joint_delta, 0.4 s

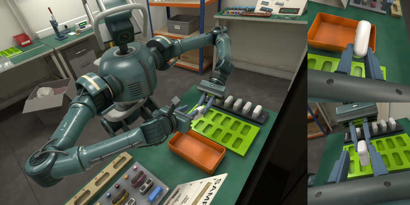R joints 93 57 -90 120 143 -34 124, 389 -27 183, -1 94 -34, 100 1 1, 36. L joints 97 57 -99 119 -48 38 -50, 394 47 129, 0 -85 -53, -100 1 -1, 21. Torso joints 265. Base. Camera 667 -430 643, -59 50 -63, 73 67 -15

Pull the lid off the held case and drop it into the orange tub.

R499469481496473533516500 L500501500501499499500479 B500500500
